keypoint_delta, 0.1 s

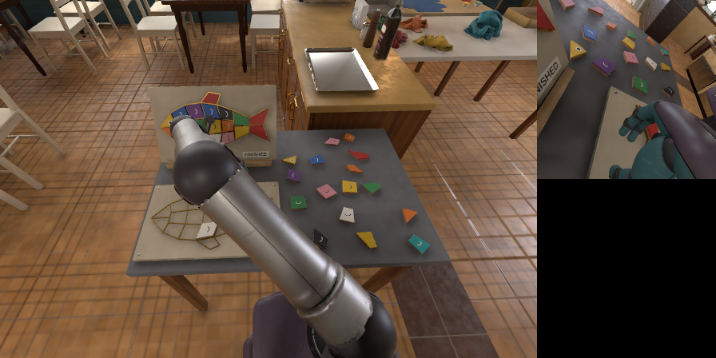R -112 639 502, 0 100 0, 98 0 -21, 39, tips 15 19 124, 24 74 125, 7 74 126, -10 41 63, -21 39 58. Base. Head -3 52. Camera 704, 0 79 62, 100 0 0

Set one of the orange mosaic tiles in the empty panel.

R580500518504500481497500519t500500500i500500500m500500500r500500501l500500501 B500500500 E499500
